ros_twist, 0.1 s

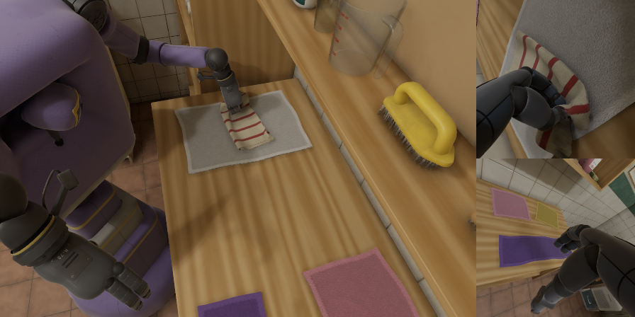R 527 -166 335, 0 0 -100, 100 0 0, 83, tips 17 -11 104, 26 92 107, 7 92 107. L 315 531 31, -7 53 -84, -70 57 42, 0, tips 16 -31 105, 26 -46 106, 7 -46 106. Camera 760 -191 821, -31 52 -80, 86 51 0

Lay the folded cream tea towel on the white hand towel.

right_twist: {linear: {x: 0.000, y: 0.000, z: 0.000}, angular: {x: 0.00, y: 0.00, z: 0.00}}
right_gripper: {position: 0.083}
right_thumb: {thumb_x: 0.000, thumb_y: 0.000, thumb_z: 0.000}
right_index: {index_x: 0.000, index_y: 0.000, index_z: 0.000}
right_middle: {middle_x: 0.000, middle_y: 0.000, middle_z: 0.000}
left_twist: {linear: {x: 0.000, y: 0.000, z: 0.000}, angular: {x: 0.00, y: 0.00, z: 0.00}}
left_gripper: {position: 0.029}
left_thumb: {thumb_x: -0.008, thumb_y: 0.033, thumb_z: -0.003}
left_index: {index_x: 0.000, index_y: -0.027, index_z: -0.001}
left_middle: {middle_x: 0.000, middle_y: -0.017, middle_z: -0.001}
